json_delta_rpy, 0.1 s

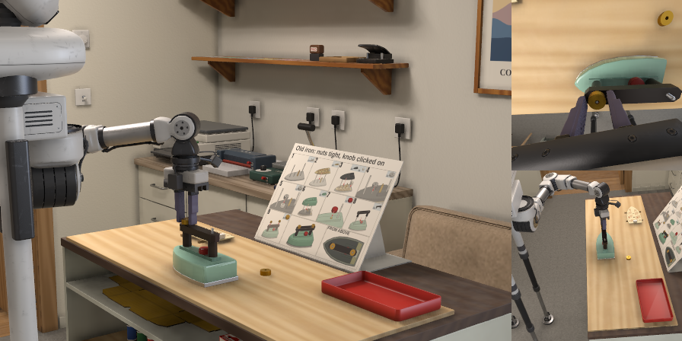R 627 118 137, -1 -1 -100, 19 -98 1, 32. Base. Camera -355 -1483 580, 59 79 -17, 80 -60 0

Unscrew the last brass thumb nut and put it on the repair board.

{"arm": {"rotation": {"roll": -0.1, "pitch": 0.0, "yaw": -6.4}, "grip": 0.15}}
